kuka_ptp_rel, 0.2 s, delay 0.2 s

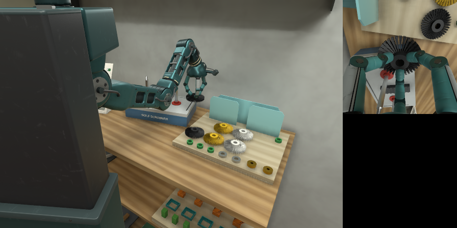R joints 27 60 75 -15 -97 -162, 594 -291 980, 1 0 -100, -62 78 0, 29, tips 0 -23 151, 19 11 151, -20 12 151. Torso joints 557. Base. Camera -393 -259 1366, 89 8 -45, 9 -100 0

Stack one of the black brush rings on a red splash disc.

PTP_REL {A1 -2.78, A2 6.12, A3 -6.96, A4 0.33, A5 0.73, A6 0.62}
GRIP(14.1)
